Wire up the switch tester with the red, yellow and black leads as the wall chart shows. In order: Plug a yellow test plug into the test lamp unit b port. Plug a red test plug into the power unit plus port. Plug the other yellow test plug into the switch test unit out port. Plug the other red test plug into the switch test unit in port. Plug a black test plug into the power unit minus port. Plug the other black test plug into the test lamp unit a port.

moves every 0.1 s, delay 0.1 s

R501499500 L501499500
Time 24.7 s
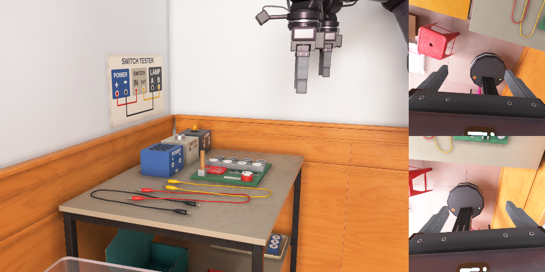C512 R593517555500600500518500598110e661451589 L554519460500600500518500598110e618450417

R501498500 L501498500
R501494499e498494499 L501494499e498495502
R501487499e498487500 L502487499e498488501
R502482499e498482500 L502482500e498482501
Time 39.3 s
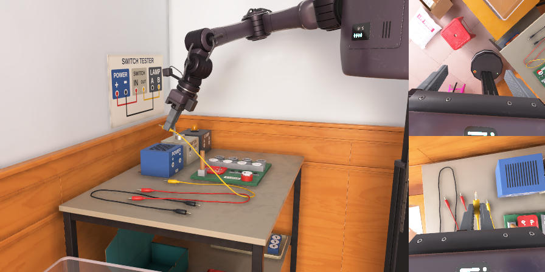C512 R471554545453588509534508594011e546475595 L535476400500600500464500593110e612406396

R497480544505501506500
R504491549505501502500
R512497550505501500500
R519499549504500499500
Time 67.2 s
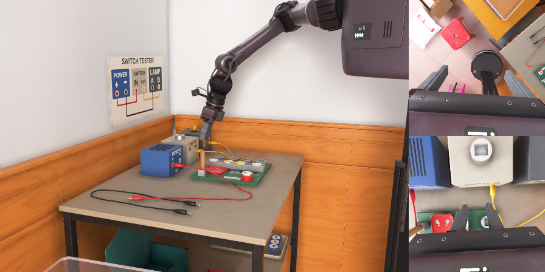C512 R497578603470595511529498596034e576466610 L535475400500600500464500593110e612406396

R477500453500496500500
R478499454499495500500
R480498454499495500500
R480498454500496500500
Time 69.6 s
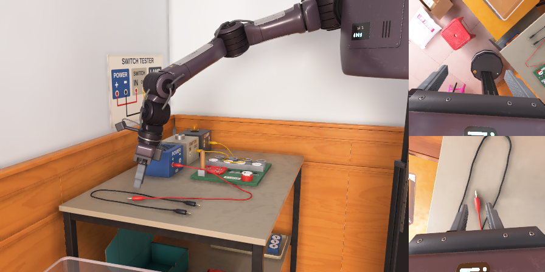C512 R453592511474597499498500600034e522488552 L535476400500600500464500593110e612406396

hold
R502499501
hold
hold
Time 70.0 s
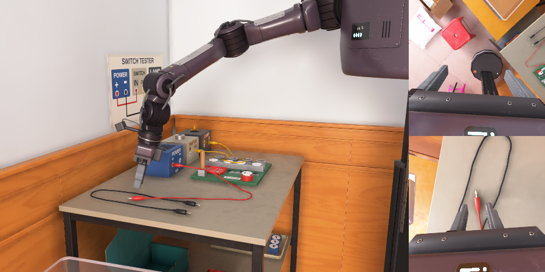C512 R453592511474597499498500600034e522488552 L535476400500600500464500593110e612406396

hold
hold
R502507500501498500500
R502516500501496500500
R502519500500497500500
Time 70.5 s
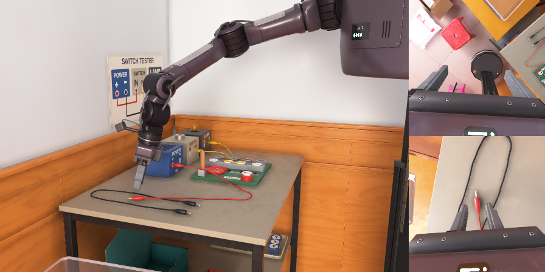C512 R453595511475597499496499600034e523490551 L535476400500600500464500593110e612406396

R501517500500498501500
R502513500
R502507500
R502503500
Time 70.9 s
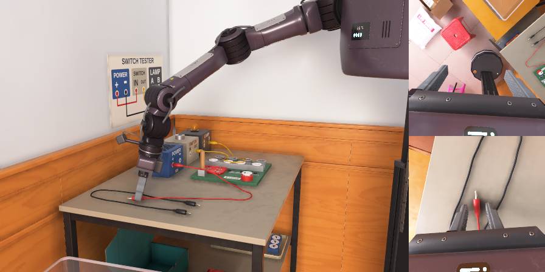C512 R453602511474597499493499600034e523494548 L535476400500600500464500593110e612406396

hold
hold
R501498501500500500466
hold
hold
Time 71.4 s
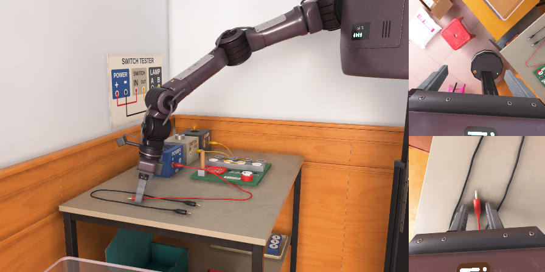C512 R453603511474597499493499600034e523494547 L535476400500600500464500593110e612406396

R502499500
hold
hold
hold
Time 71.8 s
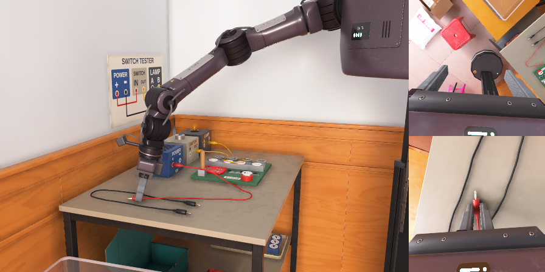C512 R453603511474597499493499600011e523494548 L535476400500600500464500593110e612406396

hold
R502485500
R502470500
R501457500500501500500e496477514
R501450500499503501500e496474515
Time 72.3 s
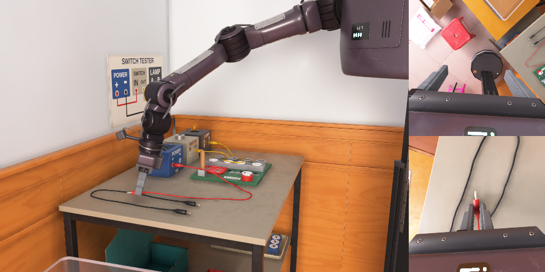C512 R453594511474597499493499600011e523488554 L534476400500600500464500593110e612406396

R500446501499504507500
R499446503499504513500
R501448511498505516500
R504452520498505516500
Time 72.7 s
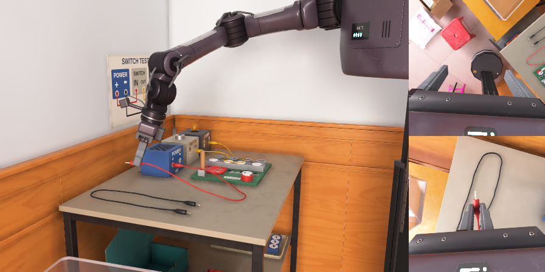C512 R453571512461592499499501600011e526478569 L535476400500600500464500593110e612406396

R509463532499504512500
R512475542500505508500e524488537
R515487548501505504500
R516495550502505502500
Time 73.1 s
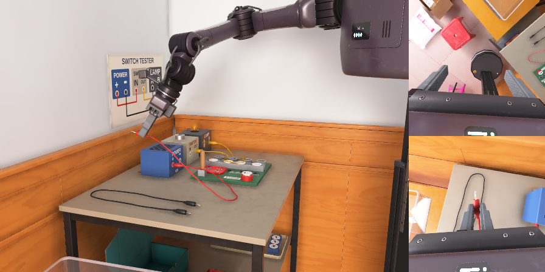C512 R456557525447584501506503600011e534473584 L535476400500600500464500593110e612406396

R516499551502505501500
R517499550502505500500
R519499550502505499500
R521499549502505499500
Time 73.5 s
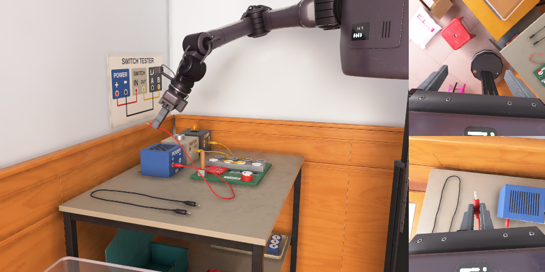C512 R462556548445583507513500599011e548472597 L534476400500600500464500593110e612406396

R524499548502505500500
R527499547502505500500
R530500545502505499500
R533499542502505499500
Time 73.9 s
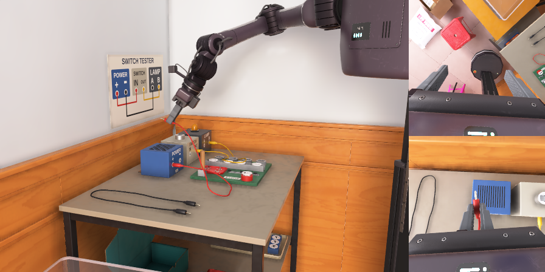C512 R472556570447584513521498598011e564469606 L535476400500600500464500593110e612406396

R536499539502505499500e539496511
R538502538502505499500
R537509536500505497500
R534519533498505493500
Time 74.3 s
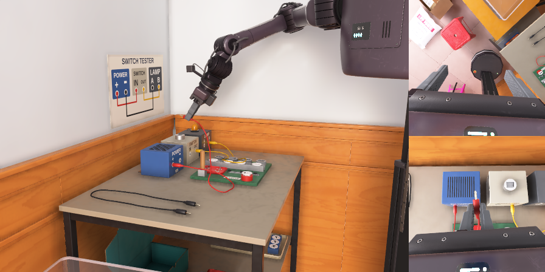C512 R489557591450584520529494595011e585466612 L535476400500600500464500593110e612406396

R525532526495504490500
R516544518493502487500
R505550509492501486500
R499549504492500487500
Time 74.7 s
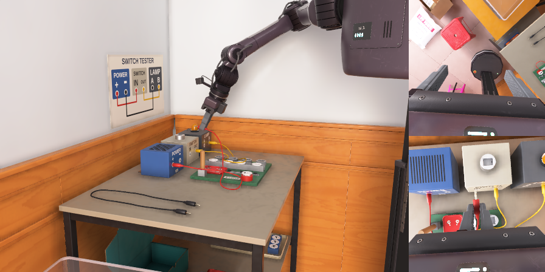C512 R498573601466593515533497594011e578467611 L535476400500600500464500593110e612406396

R497540501495500492500
R498529501
R500520500
R501513500
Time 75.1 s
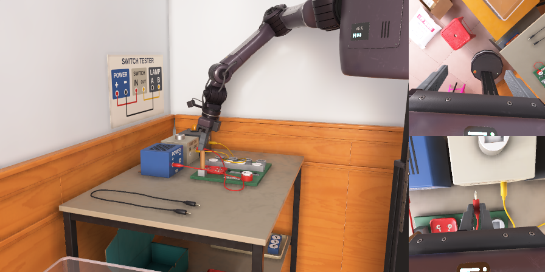C512 R496589602476597509533499594011e567470608 L534476400500600500464500593110e612406396

R500506500
hold
hold
R501499499
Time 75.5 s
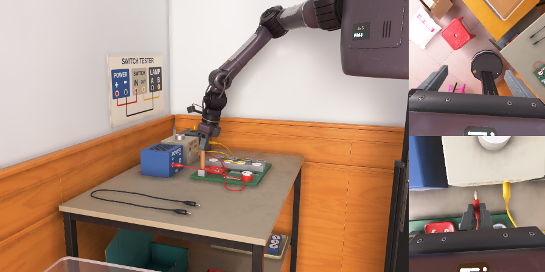C512 R496593602476597509533499594011e564471606 L535476400500600500464500593110e612406396

hold
R500500499499500500500
R498501500
R496501501
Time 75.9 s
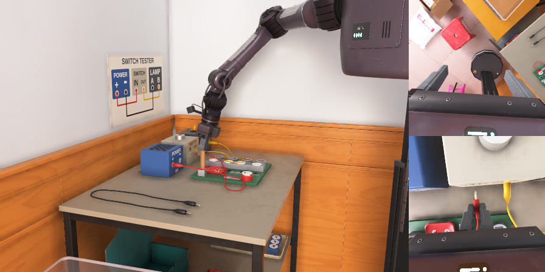C512 R495594602476597508533500594011e563472606 L535476400500600500464500593110e612406396

R496500501
R495499501
R494498502
R493498503
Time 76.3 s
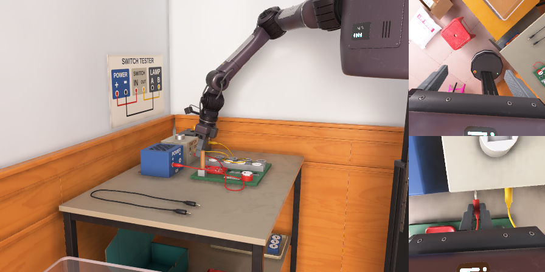C512 R493594603476597508533500594011e561472605 L534476400500600500464500593110e612406396

R490499503
R488499504
R488499504
R487499504
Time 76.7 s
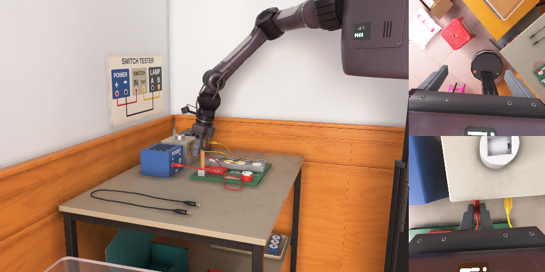C512 R491594604477597508533500595011e559473604 L535476400500600500464500593110e612406396

R486499505
R488499504
R490499503
R495499501
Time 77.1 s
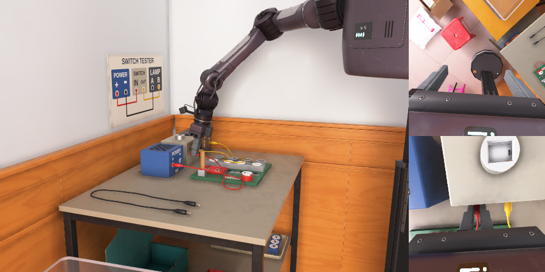C512 R489594604478597508533500595011e558474603 L535476399500600500464500593110e611406396

R500499499500501503500
R502499498
R503498498
R503498498
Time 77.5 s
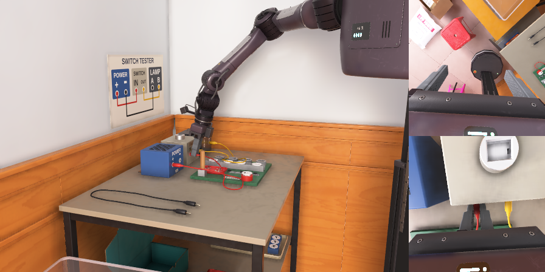C512 R489594604476597508534500594011e559473604 L534476400500600500464500593110e611406397

hold
hold
hold
R503498498500500500513
hold
